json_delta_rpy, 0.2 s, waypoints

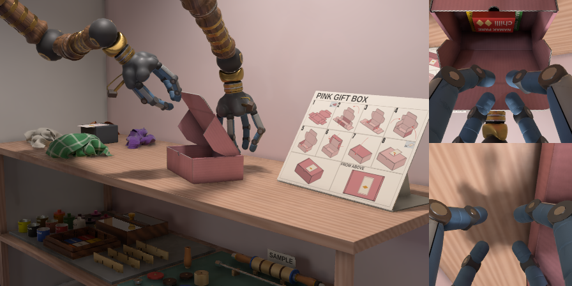R 868 -175 80, 15 -3 -99, -55 83 -11, 56, tips 0 -37 179, 38 0 179, 0 38 179, -38 0 179. L 644 -114 235, 70 -14 -70, -35 79 -50, 28, tips 0 24 179, 23 0 179, 0 -24 179, -24 0 179. Base. Camera -233 -1665 373, 55 82 -15, 83 -56 0

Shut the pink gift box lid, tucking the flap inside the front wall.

{"right": {"position": {"x": 0.0, "y": 0.0, "z": 0.3}, "thumb": {"thumb_x": 0.0, "thumb_y": -0.7, "thumb_z": 0.4}, "index": {"index_x": 0.1, "index_y": -0.1, "index_z": 0.0}, "middle": {"middle_x": -0.3, "middle_y": 0.4, "middle_z": -0.2}, "ring": {"ring_x": 0.2, "ring_y": -0.6, "ring_z": 0.1}}, "left": {"position": {"x": 7.5, "y": -1.3, "z": 33.2}, "rotation": {"roll": 0.6, "pitch": 3.3, "yaw": 0.1}, "index": {"index_x": 0.3, "index_y": 0.0, "index_z": 0.1}, "middle": {"middle_x": 0.3, "middle_y": -0.1, "middle_z": 0.3}, "ring": {"ring_x": 0.6, "ring_y": 0.7, "ring_z": -0.8}}, "base": {"forward": 0.0, "left": -0.2, "turn_left": 0.0}}
